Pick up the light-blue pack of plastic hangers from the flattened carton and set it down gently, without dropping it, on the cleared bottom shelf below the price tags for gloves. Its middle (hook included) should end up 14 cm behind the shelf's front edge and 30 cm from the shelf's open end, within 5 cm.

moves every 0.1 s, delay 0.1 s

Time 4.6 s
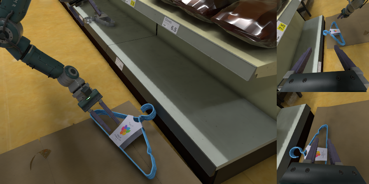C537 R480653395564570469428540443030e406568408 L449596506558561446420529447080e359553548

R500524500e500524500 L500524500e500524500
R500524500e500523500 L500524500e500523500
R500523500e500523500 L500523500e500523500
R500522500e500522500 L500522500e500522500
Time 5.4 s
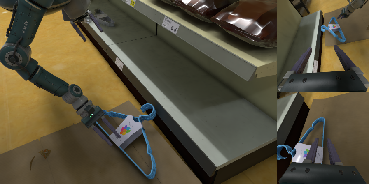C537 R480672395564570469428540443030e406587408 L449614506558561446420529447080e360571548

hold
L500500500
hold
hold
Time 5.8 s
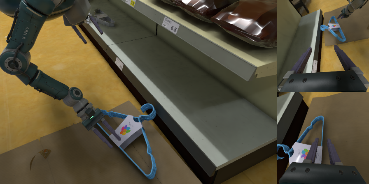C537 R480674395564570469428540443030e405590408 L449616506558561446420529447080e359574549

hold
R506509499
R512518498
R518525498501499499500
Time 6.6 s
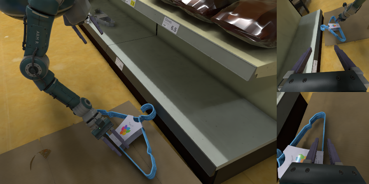C537 R489686394565570470429541443030e418596410 L449617507558561446420529447080e359574549

R507513498
R504507499
hold
hold
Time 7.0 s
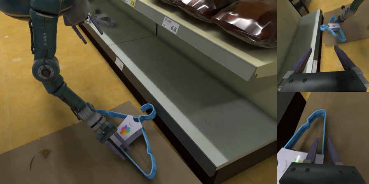C537 R491690393565570470429541443030e426599410 L449617506558561446420529447080e359574549

hold
hold
R500500500500500500470
hold
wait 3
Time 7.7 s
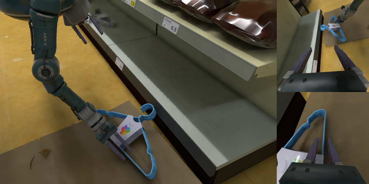C537 R491690393565570470429541443030e426599410 L449617507558561446420529447080e359574549

hold
hold
R500500500
R500499500
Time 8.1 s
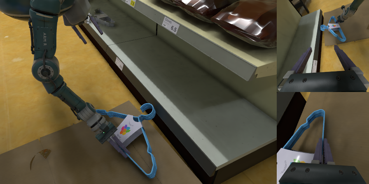C537 R491690393565570470429541443005e426599410 L448617506558561446420529447080e359574549

R497493499
R492485497
R485474493
R480465490
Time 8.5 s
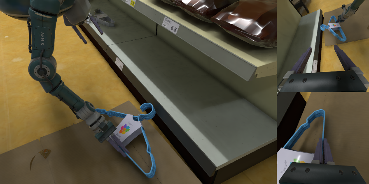C537 R490688393564570470429540443004e422598410 L449617507558561446420529447080e359574549

R479463489e461478486
R483466490500500499500
R491479494
R498491498
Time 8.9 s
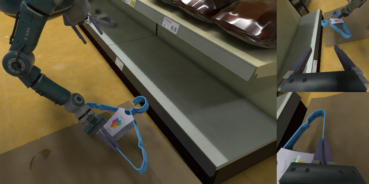C537 R482675389564570469429540443004e407590406 L448617507558561446420529447080e360574549

hold
hold
hold
R500488499500501501500
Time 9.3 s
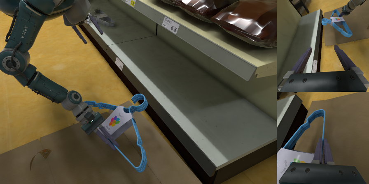C537 R481672388565570469429541443004e406589405 L449617507558561446420529447080e359574549

R500475498499502503500
R502461499498502505500
R505453501498502506500
R514449505497503507500
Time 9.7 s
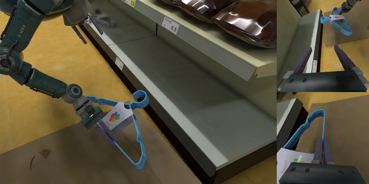C537 R481664388562571466426537443004e403585399 L449617507558561446420529447080e359574549

R525451509496504507500
R539460514496504507500
R549472517496503507500e552533506
R555485518496503506500e564535515
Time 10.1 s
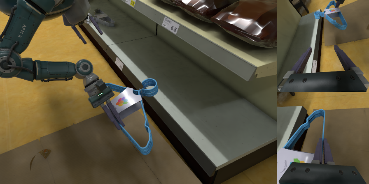C537 R489646391552575459420525445004e409585394 L448617506558561446420529447080e359574549

R557494518495504506500e567532529
R557500518496504506500e564526544
R557501519497504507500e562517555
R556503520497503507500e561506557
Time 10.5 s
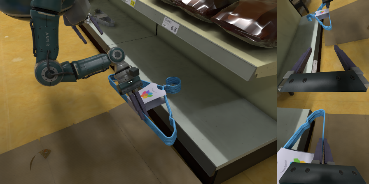C537 R511643397542576450416513448004e434598404 L449617506558561446420529447080e359574549

R555504521497503506500e562494550
R553506520498502504500
R548508517499501503500
R539513514
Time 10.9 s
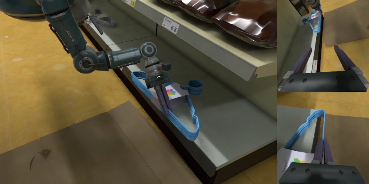C537 R532644405532577444412501452004e459597424 L449617507558561446420529447080e359574549

R530517511
R518519508
R508519504
R502518501
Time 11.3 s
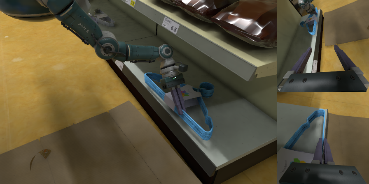C537 R544650410530577443412499452004e474588431 L449617507558561446420529447080e359574549

R500514500501500499500
R501510500
R501507501
R501504501
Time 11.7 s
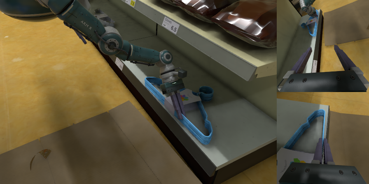C537 R544656410531576443412500452004e477585432 L448617506558561446420529447080e359574549

hold
hold
R500499500501500500500
hold
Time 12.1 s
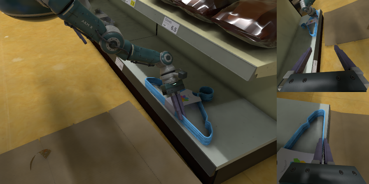C537 R544656410531577444412501452004e478584432 L449617506558561446420529447080e359574549

hold
hold
hold
hold
R502501501500500500540
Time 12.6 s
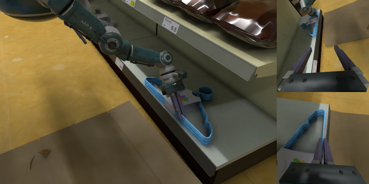C537 R544656410531577444412500452004e477585431 L449617507558561446420529447080e359574549

R501501501
hold
hold
hold
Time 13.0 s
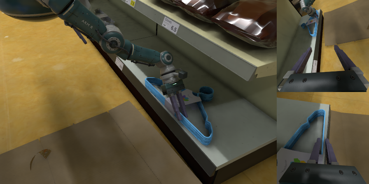C537 R545656410531577444412500452021e478584432 L449617507558561446420529447080e359574549

hold
hold
hold
R500496501
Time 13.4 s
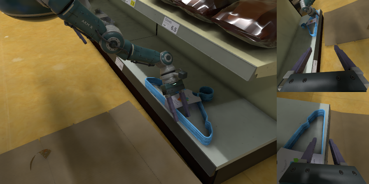C537 R544656410531577444412500452044e478584432 L449617506558561446420529447080e359574549

R498489504499500500500
R496479508
R494469511
R489462513
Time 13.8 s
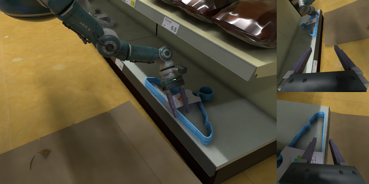C537 R544651412531577444412500452044e475587432 L449617506558561446420529447080e360574549

R481460512
R471464510e473516500
R462472507e468516499
R457480504e463515504
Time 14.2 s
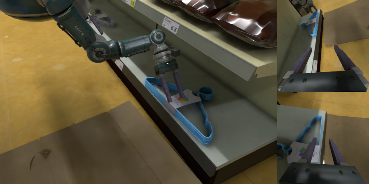C537 R533635417532577444412501452044e462595432 L449617507558561446420529447080e360574549

R456485502e462512507
R461489501
R469491500
R481494499
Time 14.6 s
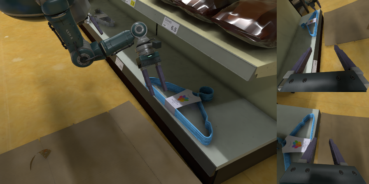C537 R519630417531577444412501452044e451598434 L448617507558561446420529447080e360574549

R491497500
hold
hold
R501500500
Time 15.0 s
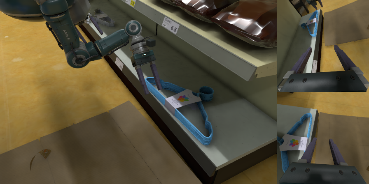C537 R516629417531576443412500452044e447599434 L449617506558561446420529447080e360574549

hold
hold
hold
hold
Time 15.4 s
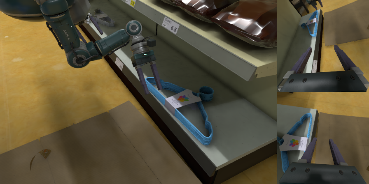C537 R516629417531576443412500452044e447599434 L449617506558561446420529447080e359574549

hold
hold
hold
hold
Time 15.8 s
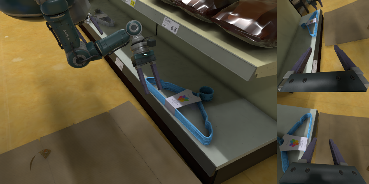C537 R516629417531576443412500452044e447599434 L449617507558561446420529447080e359574549

done
